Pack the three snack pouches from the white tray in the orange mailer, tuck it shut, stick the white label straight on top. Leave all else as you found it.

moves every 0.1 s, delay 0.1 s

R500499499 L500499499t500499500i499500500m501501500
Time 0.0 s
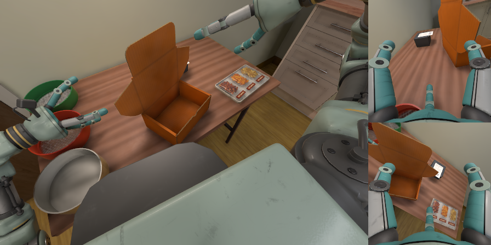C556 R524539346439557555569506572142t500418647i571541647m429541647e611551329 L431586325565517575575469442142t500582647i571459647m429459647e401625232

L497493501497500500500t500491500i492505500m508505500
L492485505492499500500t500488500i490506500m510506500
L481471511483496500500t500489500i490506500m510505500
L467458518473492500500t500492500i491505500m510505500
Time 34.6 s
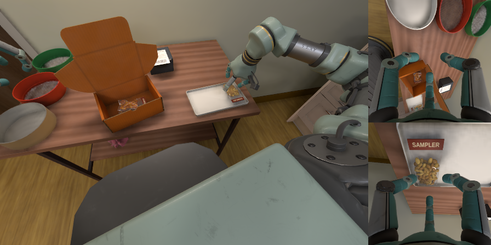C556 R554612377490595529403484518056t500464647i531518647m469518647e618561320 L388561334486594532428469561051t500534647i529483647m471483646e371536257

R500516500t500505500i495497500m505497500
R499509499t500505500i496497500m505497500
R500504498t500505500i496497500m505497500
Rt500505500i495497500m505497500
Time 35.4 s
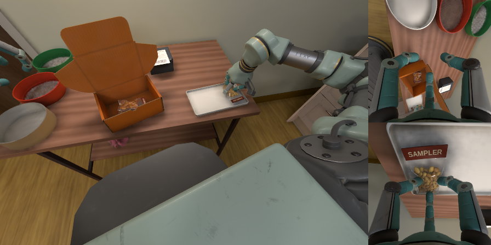C556 R554617377490595530403485518033t500475647i522513647m480512647e618562320 L388561334486594532428469561051t500534647i529483647m471483646e371536257

R501500496t500506500i495497500m506496499
Rt500506500i495496500m507496499
R501501497t500506499i494496499m507496499
R500501497t500507499i494495499m506496499
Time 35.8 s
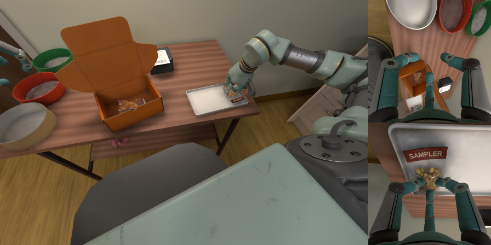C556 R554617376490595530403485518023t500480647i517511648m485509648e618562320 L388561334486594532428469561051t500534647i529483647m471483646e371536257

R500501496i494495499m507496499
Rt500501500i494496499m507496499
R501501496i494495499m507496499
Ri494495499m508495498
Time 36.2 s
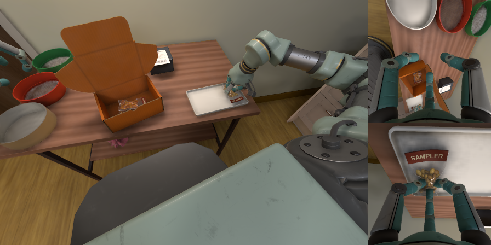C556 R554617376490595530403484518015t500482647i513509648m488507649e619562319 L388561334486594532428469561051t500534647i529483647m471483646e371536257

Ri493495499m508495498
Ri493495499m504498498
Ri492495498
Rt500505498i493495495m509495495
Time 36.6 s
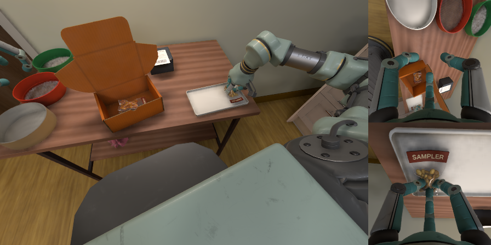C556 R554617375490595530403484518011t500482647i510506649m490506649e619561319 L388561334486594532428469561051t500534647i529483647m471483646e371536257

Rt500507497i490494493m513493493
hold
hold
R500493498
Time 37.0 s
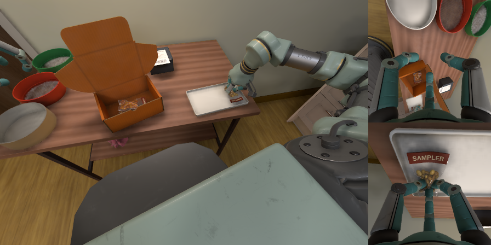C556 R554617375490595530403484518008t500484646i509505647m491504648e619561319 L388561334486594532428469561051t500534647i529483647m471483646e371536257

R499483497
R496466497500498500500
R489452496500496500500
R470449493499488499500
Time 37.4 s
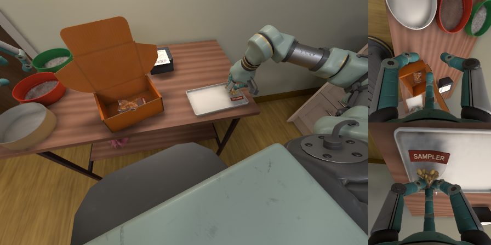C556 R553610375490595529403484517007t500484646i509505647m492503648e618560320 L388561334486594532428469561051t500534647i529483647m471483646e371536257

R449454488498480499500
R432462485498473498500
R423469482498470498500
R420472481498469498500e440495547
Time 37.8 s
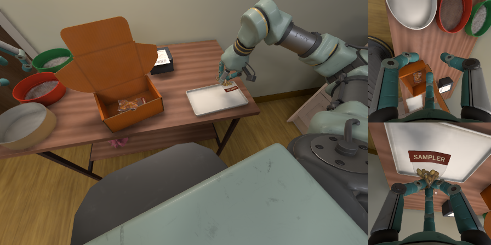C556 R535597371485596524401486493007t500485646i509505647m492503648e607561331 L388561334486594532428469561051t500534647i529483647m471483646e371536257

R420473481498468498500
R420475481498468498500
R419478481498468499500
R417483480498468500500
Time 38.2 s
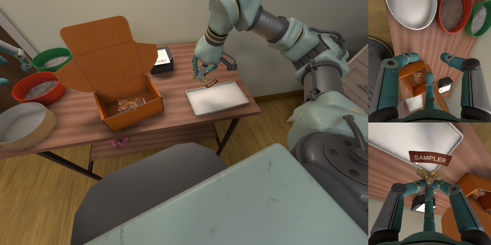C556 R510589365480597516409488460007t500485646i509505647m492503648e586557345 L388560334486594532428469561051t500534647i529483647m471483646e371536257

R417488480499468501500
R417494480500468502500i491495495
R417498480501468503500
R417501480501468503500
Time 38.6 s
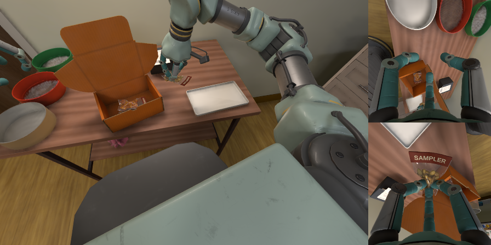C556 R484587359475597507429486431007t500485646i509505647m492503648e564555352 L388560334486594532428469561051t500534647i529483647m471483646e371536257

R417502481501469504500
R419503481501470504500
R423503482501471504500
R437503485501476503500
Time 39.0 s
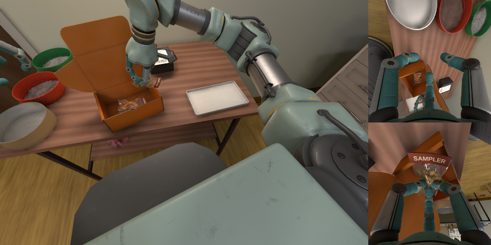C556 R458588353471596498456485412007t500485646i509505647m492503648e541555353 L388560334486594532428469561051t500534647i529483647m471483646e371536257

R453502488500482502500
R473500493500490502500
R488499496
hold
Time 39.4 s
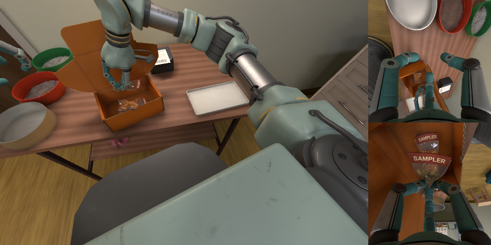C556 R445589350470595493470484406007t500485646i509505647m492503648e530554351 L389561334486594532428469561051t500534647i529483647m471483646e371536257

hold
R501499499
hold
hold
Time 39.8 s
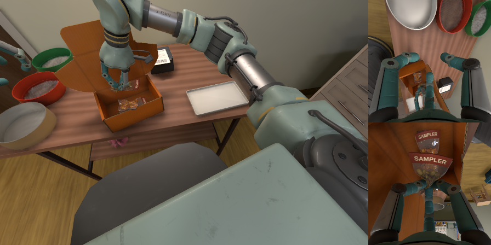C556 R445589350470595493471484406006t500485646i509505647m492503648e530554351 L388560334486594532428469561051t500534647i529483647m471483646e371536257

hold
R502499500
R503499500
hold
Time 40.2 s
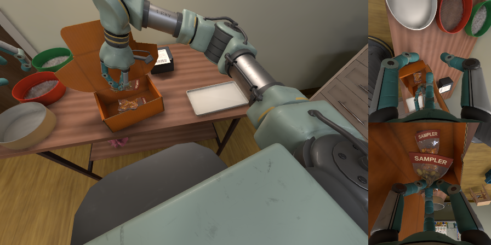C556 R445589350470595493471484406006t500485646i509504647m492503648e530554351 L388560334486594532428469561051t500534647i529483647m471483646e371536257

hold
hold
hold
R501506499
